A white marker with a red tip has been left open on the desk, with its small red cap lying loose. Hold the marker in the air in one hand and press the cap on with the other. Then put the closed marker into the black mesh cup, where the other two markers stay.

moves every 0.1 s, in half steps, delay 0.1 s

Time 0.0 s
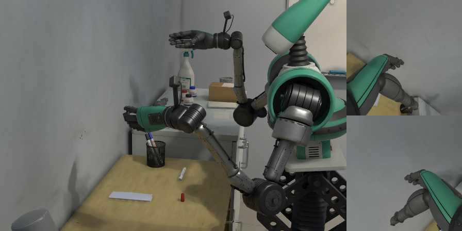C516 R506558727413517455452486587096t515488623i521606624m504606625r487607622l472604602e579635747 L480591603488501599596476512096t515512623i521394624m504394625r487393622l472396602e565649571

hold
Lm500502500
Li498500500m500519499r500511501l500502501
Li496500500m500544485r500542494l502524507
Li495500500m502556462r502564467l506554496
Lm502543456r503552448l507562468
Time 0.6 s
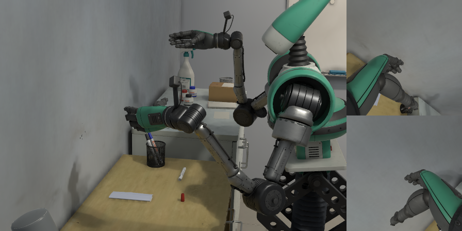C516 R506558727413517455452486587096t515488623i521606624m504606625r487607622l472604602e579635747 L480591603488501599596476512081t515512623i518394624m504437611r488435615l474421609e565649571

Li498500500m502519468r502524454l504539454
Lr501504475l502513462
Lm500501494l500499483
Lm500500495r500500498
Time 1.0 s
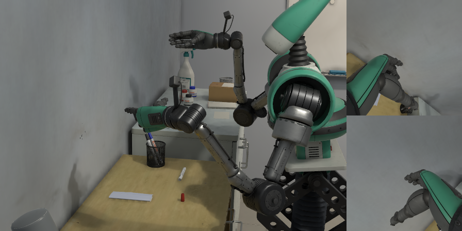C516 R506558727413517455452486587096t515488623i521606624m504606625r487607622l472604602e579635747 L480591603488501599596476512072t515512623i516395624m506457578r490460568l478461562e565649571

Rm500498500 Lr500500498
Ri498500500m500481499r500489501l500498501 Ll501500499
Ri496500500m500456485r500458494l502476507
Ri495500500m502444462r502436467l506446496
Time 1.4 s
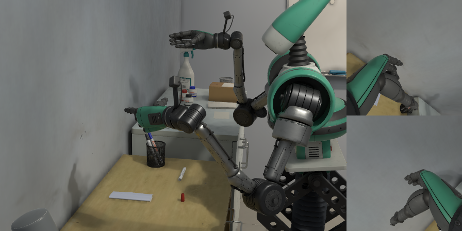C516 R506558727413517455452486587092t515488623i519606624m504585623r487592623l472598605e579635747 L480591603488501599596476512072t515512623i516395624m506456574r490460566l479461560e565649571

Rm502457456r503448447l507438468
Ri498500500m502481468r502477454l504461454
Rr501496475l502487462
Rm500499494r500500493l500501483
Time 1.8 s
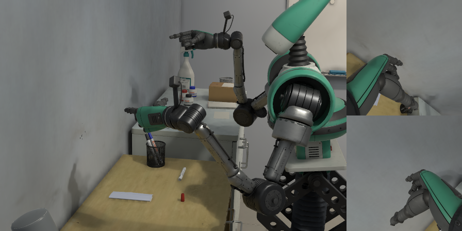C516 R506558727413517455452486587071t515488623i516605624m506544579r490541570l478539566e579635747 L480591603488501599596476512072t515512623i516395624m506456574r490460566l479461560e565649571

Ri499499500m500500495r500499497l501500495
R499506496504496501500t500506501i499494501r500500498l501500498 Lt500494501i499505501
R495516489509492503500t500511501i500489501 Lt500489501i499511501
R492526481514486504500t500512501i500486499l500500499 Lt500488501i500511501
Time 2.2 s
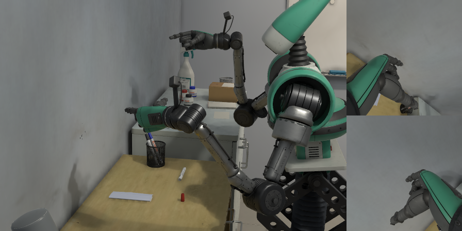C516 R505559727414518453450483585063t515493624i515599625m506544574r490540566l479539560e581637747 L480591603488501599596476512064t515507624i515400625m506456574r490460566l479461560e565649571

R488534474521482506500t500511499i500487493 Lt500489499i500512496
R484542469525476507500t500510494i500487486 Lt500490494i500513488
R481546466527474506500t500512486i501488484 Lt500488487i501514483
R477548467527474506500t500511484i501490489 Lt500489484i501511487
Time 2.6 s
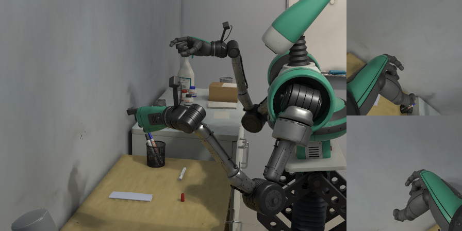C516 R502568720420523444439467573038t516509619i515580612m506544574r490540566l479539560e590642746 L480591603488501599596476512039t515492619i515419614m506456574r490460566l479461560e565649571

R473548466528474508500t501510488i501497496 Lt501490487i502510493
R470548465528472508500i500497499 Lt501489493i501509498
R469548466527472506500i500498500 Lt500496498i500501499
R467546466527472506500t500503499i500499500 Lt501489497i501509497m500500497r500499498l500500498
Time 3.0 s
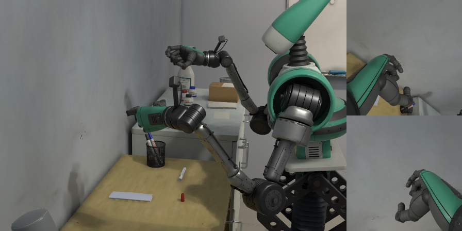C516 R497578713430531435430451552026t516518607i516574608m506544574r490540566l479539560e597643749 L480591603488501599596476512022t516479606i517429607m506456574r490460566l479461560e565649571

R466548464527472506500t500505499i501496499m500500499r500500499l500500499 Lt500498500i500502500m501500500r500499500l500500499
R466548464527472506500t500502500i500499500m501500500r500501500l501500500 Lm500500501
R466546464526472504500t500502499i500496499m500500499l500500499 Lt500500501r500500501l500500501
R464546465526472504500t501506498i501493498m500500497r500501498l501501498 Lt500495499i501506498m500500499r500500499l500500499
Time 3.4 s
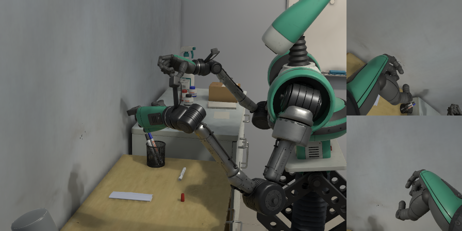C516 R490588705442542430424440527022t516521606i517572607m506544574r490540566l479539559e598638755 L480591603488501599596476512018t517476606i517431607m506456574r490459566l479461559e565649571

R464546465526472504500t500499500i500501500m500500501r500500501l500500501 Lt501487496i502513495m500500497r500500497l500500497
R464546465527472506500m500500501r500499501l500500501 Lt500498500i500502500m500500499r500501500l501500500
R464546465527472506500 Lt500504501i499494502m500500501r500500501l500500502
R466546464527472506500 Lt500507502m500500502r500500502l500500502
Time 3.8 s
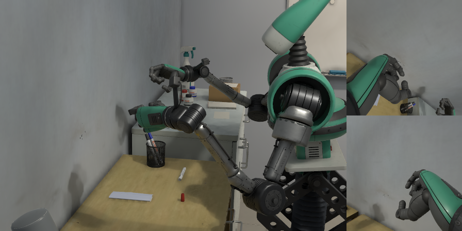C516 R483598698454553429424435500022t516521606i517572607m506544574r490540566l478539560e592632758 L480591603488501599596476512010t517471605i518436606m506457573r490460565l479461559e565649571

R467546462527470506500 Ll500500501
R467546462527470506500
R465546462527472506500
R467548462527472506500
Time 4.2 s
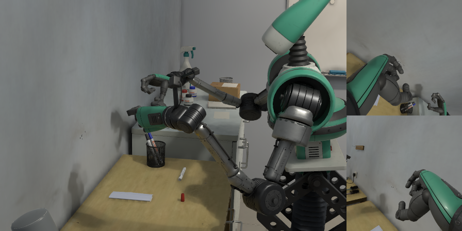C516 R476608690466565432430434473023t516521606i517573607m506544574r490540566l478539560e581631754 L480591603488501599596476512016t517475606i517431607m506457574r490460566l479461560e565649571

R471548461527472506500
R474548462527470506500
R474548462525470507500
R476548461525472507500
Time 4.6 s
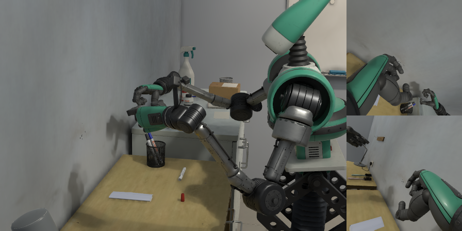C516 R471618682477575439441439447023t516521606i517573607m506544574r490540566l478539560e570629746 L480591603488501599596476512016t517475606i517431607m506457574r490460566l479461560e565649571

R477548459525472507500
R481548458525470507500
R485550459525470507500
R487550458525470507500
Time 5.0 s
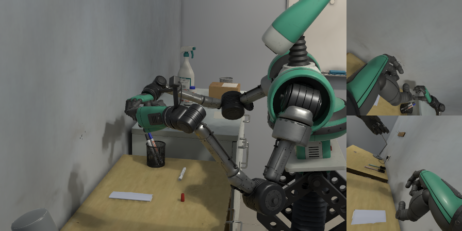C516 R467629674485585449457448426023t516521606i517573607m506544574r490540566l478539560e560625738 L480591603488501599596476512016t517475606i517431607m506457574r490460566l479461560e565649571

R489550457524470509500
R495550458524470509500
R502554458524470509500
R507554456522470510500
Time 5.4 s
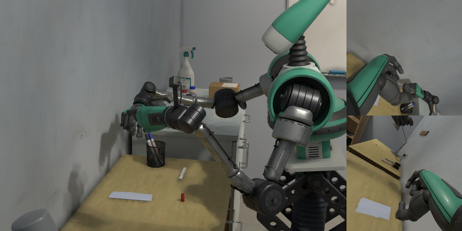C516 R466640665489592461478460411023t516521606i517573607m506544574r490540566l478539560e553620728 L480591603488501599596476512016t517475606i517431607m506457574r490460566l479461560e565649571

R513554454522470510500
R523554453522470512500
R532554455521470514500
R545558455521470514500
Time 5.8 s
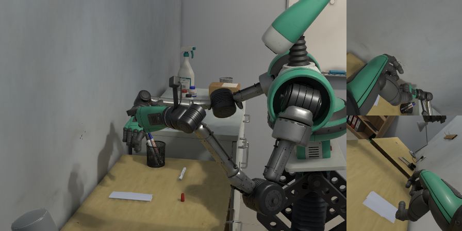C516 R470651656488596473501473404023t516521606i517573607m506544574r490540566l478539560e551620721 L480591603488501599596476512016t517475606i517431607m506457574r490460566l479461560e565649571

R557558455519472515500
R570556455520472517500
R582556460519472519500e530536522
R593554463519474519500e535536531
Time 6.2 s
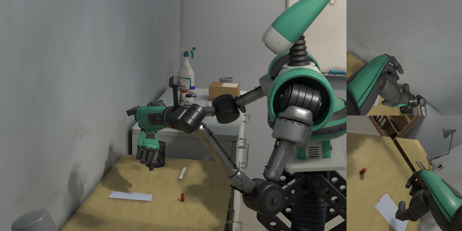C516 R483663648480597484523489403023t516521606i517573607m506544574r490540566l478539560e555626722 L480591603488501599596476512016t517475606i517431607m506457574r490460566l479461560e565649571

R599554469517478520500e540538536
R593550476512484517500e542538533
R580544482506492513500
R561538488500498508500
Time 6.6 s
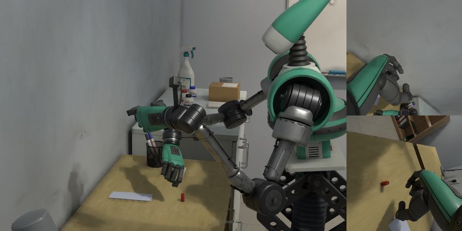C516 R501674643469595491534502406023t516521606i517573607m506544574r490540566l478539560e563634729 L480591603488501599596476512016t517475606i517431607m506457574r490460566l479461560e565649571

R542532493495502504500
R524522497
hold
hold
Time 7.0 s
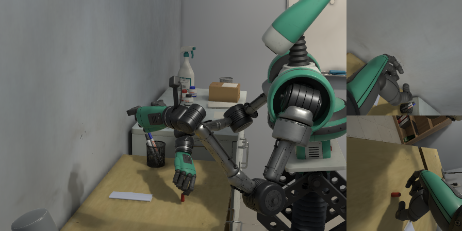C516 R507679642468594489533500406023t516521606i517573607m506544574r490540566l478539560e568637731 L480591603488501599596476512016t517475606i517431607m506457574r490460566l479461560e565649571

hold
hold
hold
R493504498
R486510496
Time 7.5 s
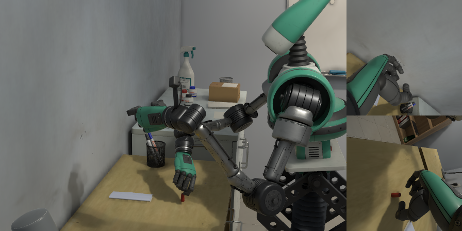C516 R506679642468594489533500406023t516521606i517573607m506544574r490540566l478539560e567637731 L480591603488501599596476512016t517475606i517431607m506457574r490460566l479461560e565649571

R484518495
R486524496
R493528498
R498528499
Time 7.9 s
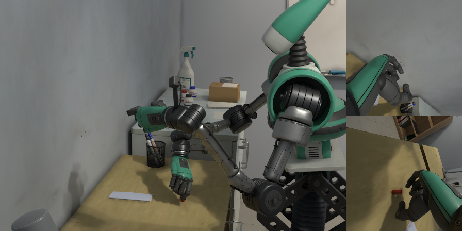C516 R503683641468594489533500406023t516521606i517573607m506544574r490540566l478539560e567638728 L480591603488501599596476512016t517475606i517431607m506457574r490460566l479461560e565649571

R500526500
R500520500
R500516500
R502512499
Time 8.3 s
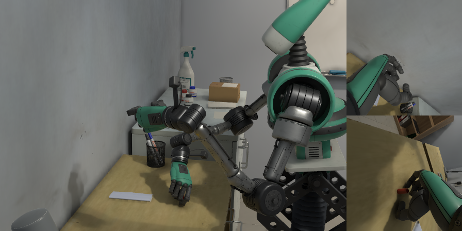C516 R503688641468594489533500406023t516520606i517573607m506544574r490540566l478539560e567639727 L480591603488501599596476512016t517475606i517431607m506457574r490460566l479461560e565649571

hold
Ri500501502
Rt501500501
hold
R502508501t501503501i500499502
R505496503t501505500i500496501
R508484506
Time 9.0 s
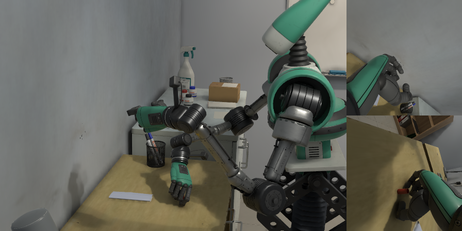C516 R503687641468594488533500406021t516521606i517572607m506544574r490540566l478539560e568639727 L481591603488501599596476512016t517475606i517431607m506457574r490460566l479461560e565649571

R516480510t501504500i501495500 L500498500
R520482511i500495500
R517492507i500495500
Rt500502500i500495500
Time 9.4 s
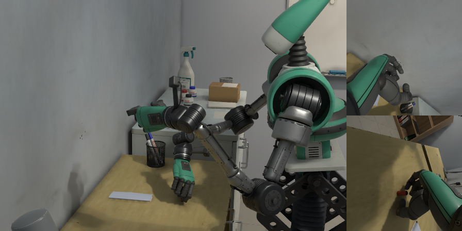C516 R507684643468594489533500406013t517526607i517566608m506544574r490540566l478539560e569639731 L480591603488501599596476512016t517475606i517431607m506457574r490460566l479461560e565649571

Rt500503500i501495500
Rt500504500i501495500
Rt500504500i501495500
Rt500504500i500495500
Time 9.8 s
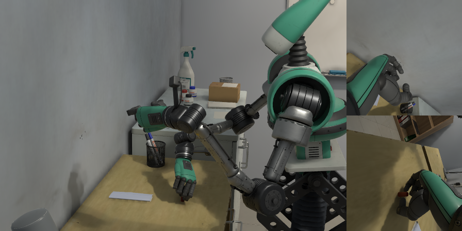C516 R507684643468594489533500406007t517530607i518560608m506544574r490540566l478539560e569639731 L480591603488501599596476512016t517475606i517431607m506457574r490460566l479461560e565649571

Rt500503500i500495500
Rt500503500i500495500
Rt500500499i500499499
Rt501502498i501497498m500500499r500501498l501500499
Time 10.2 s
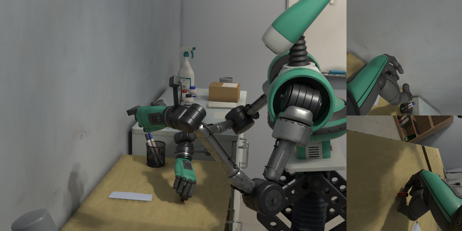C516 R507684643468594489533500406002t517533607i518556609m506544574r490540566l478539560e569639731 L480591603488501599596476512016t517475606i517431607m506457574r490460566l479461560e565649571

Rt501505496i501495496m500500497r500500497l501500497
hold
R500498500t500506498i501493497m500500497r500500497l501500497
R500494500m500500497r500500497l501500497
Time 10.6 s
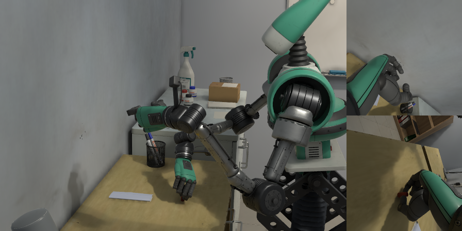C516 R507684643468594489533500406001t518534606i519556608m506544571r490540564l479539557e569639731 L480591603488501599596476512016t517475606i517431607m506457574r490460566l479461560e565649571

R500486500m500500497r500500497
R500478500m500500497r500500497l500500498
R501468502500502500500m500500497r500500497l500500498
R498460507498504501500
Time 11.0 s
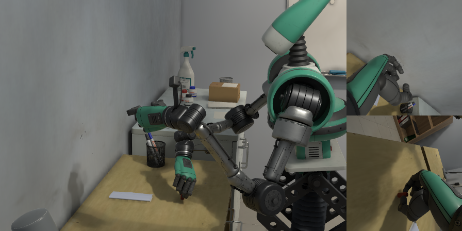C516 R507681643468594489533500406001t517534607i519556608m506544568r490540560l479539554e568638731 L480591603488501599596476512016t517475606i517431607m506457574r490460566l479461560e565649571

R494452514496506501500m500500497r500501498l500501498
R486440529494506500500
R480432544494508500500
R473428561494510500500m500501498r499501499l500501499
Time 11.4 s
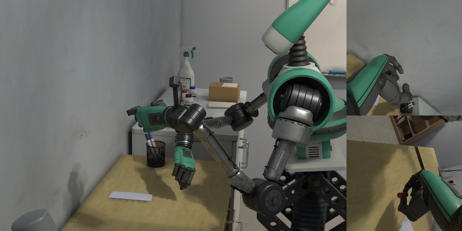C516 R505670647467593487529497404001t517534607i519556608m506544565r491540558l479540552e569635736 L480591603488501599596476512016t517475606i517431607m506457574r490460566l479461560e565649571

R471426568494510500500 L501502502
R468426573494510500500 L504512513492502500500
R466428573494508500500r500501499l500501499 L509524529484504503500
R466432573494508500500 L513538542476506505500
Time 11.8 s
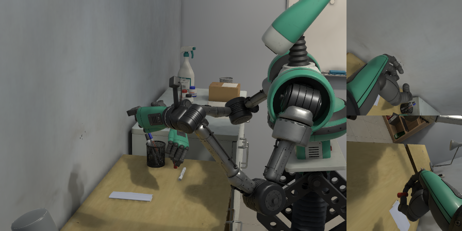C516 R499655661466593485522493403001t517534607i519556608m506545563r490541557l478541551e569630744 L481593605489505599596476512016t517475606i517431607m506457574r490460566l479461560e566649571

R465432576494508500500 L516548554472508504500
R465434578494510500500t501505497r500502499 L519556563468510504500
R465434578494510500500e498466528 L521558569464510505500
R465432576494508500500 L520560571462510505500
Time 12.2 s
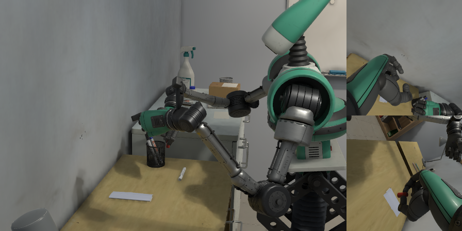C516 R492641676465592482516488402001t517534607i519556608m506545563r490543556l478542551e570624750 L485604616495524597598482510016t517475606i517431607m506457574r490460566l479461560e571651570

R466432573494508500500 L520562573463510507500
R469440564496506499500 L520564573464510507500
R475448554498506501500 L523564575464510505500
R481460541 L523562576462510505500
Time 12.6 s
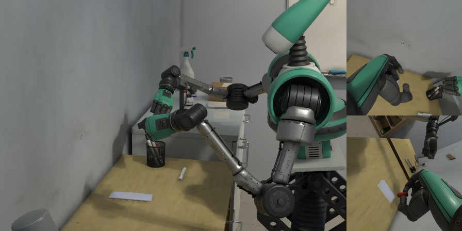C516 R486628690464591480512483402001t518534606i519556608m506545563r490543556l478542550e568618753 L489618631499548588599489507016t517475606i517431607m506457574r490460566l479461560e573651568

R488472529 L524562578462510505500
R492484515500500500500 L524562578464510505500
R497494505 L524562578464510505500
L525562580462512505500
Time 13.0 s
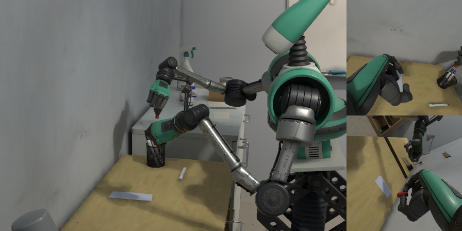C516 R483623695464591480511483402001t518534606i519556608m506545563r490543556l478542550e567616754 L494632646503569572600494502016t517475606i517431607m506457574r490460566l479461560e569650569

L525562580463512507500
L525564580464510507500
L525564580464510505500
L527564580464510505500
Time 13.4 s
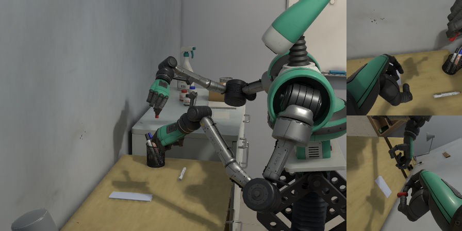C516 R483623695464591480511483402001t518534606i519556608m506545563r490543556l478542550e567616754 L499646661504586551600498496016t517475606i517431607m506457574r490460566l479461560e562650577

L527562580464510505500
L526564578464510505500
L525562574464510507500
L526564570464510507500
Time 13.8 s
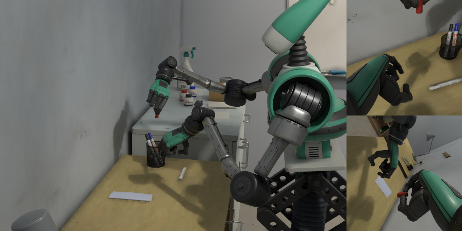C516 R483623695464591480511483402001t518534606i519556608m506545563r490543556l478542550e567616754 L504659676504596527599499489016t517475606i517431607m506457574r490460566l479461560e556649591

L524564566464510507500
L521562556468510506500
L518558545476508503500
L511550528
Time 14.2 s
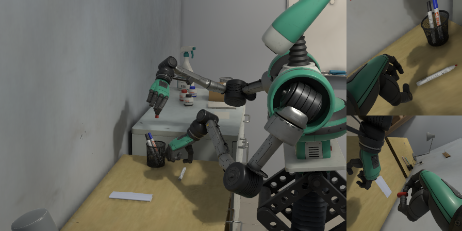C516 R483623695464591480511483402001t518534606i519556608m506545563r490543556l478542550e567616754 L508672688500600503598500482016t517475606i517431607m506457574r490460566l479461560e554648603

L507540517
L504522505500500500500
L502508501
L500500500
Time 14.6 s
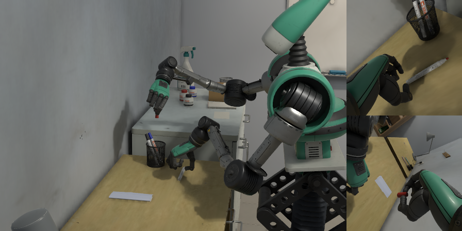C516 R483623695464591480511483402001t518534606i519556608m506545563r490543556l478542550e567616754 L510679691500600500598500481016t517475606i517431607m506457574r490460566l479461560e556649605

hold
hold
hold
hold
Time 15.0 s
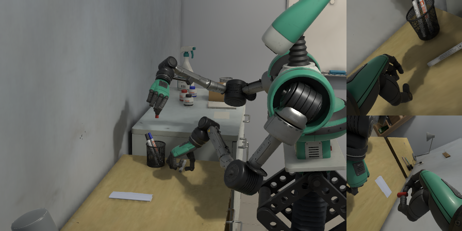C516 R483623695464591480511483402001t518534606i519556608m506545563r490543556l478542550e567616754 L510679691500600500598500481016t517475606i517431607m506457574r490460566l479461560e556649605

L502498539500502500500
Rt500505498i501493495 L506498580e481474567
L507496605500504500500e462454581
L505496597e457444572
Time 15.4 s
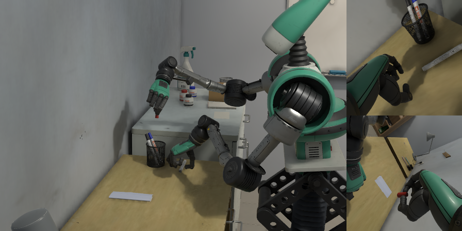C516 R483623695464591480511483402001t517534607i519556608m506545563r490543556l478542550e567616754 L510679701500600500598500480016t517475606i517431607m506457574r490460566l479461560e552644616

L504496560e472460546
L503498522
hold
hold
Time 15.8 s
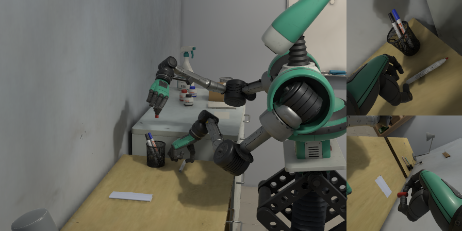C516 R483623695464591480511483402001t517534607i519555608m506545563r490543556l478542550e567616754 L511679711500600500598500479016t517475606i517431607m506457574r490460566l479461560e549639622

L498504501
L499510502e491494499
L499516502e489490497
L498520501e489492497
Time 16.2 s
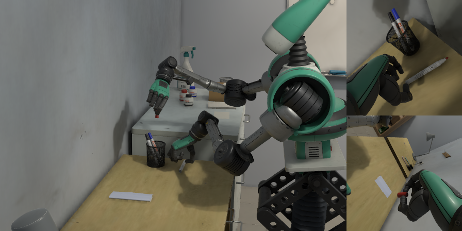C516 R483623695464591480511483402001t517534607i519555608m506545563r490543556l478542550e567616754 L511681712500600500598500479016t517475606i517431607m506457574r490460566l479461560e547638622

L500526500e493494498
L500526500e495496497
L500522500e496494499
L500520500e493494498
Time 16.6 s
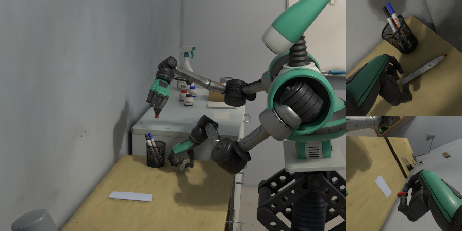C516 R483623695464591480511483402001t517534607i519555608m506545563r490543556l478542550e567616754 L510686712500600500598500479016t517475606i517431607m506457574r490460566l479461560e546637621

L500516500e491494499
L500510500e491494499
L499504498e496496499
Le498498499
